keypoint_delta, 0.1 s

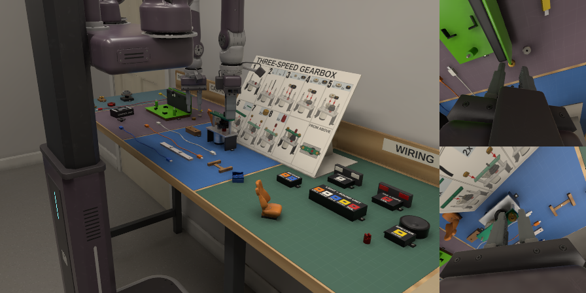R 35 346 1182, -1 100 0, 11 0 -99, 22. L -95 415 1494, 1 100 1, 100 -1 10, 29. Base. Camera 464, 0 36 93, 100 -1 0

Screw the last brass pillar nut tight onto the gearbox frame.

R500501500480499492517499505 L500500500 B500500500
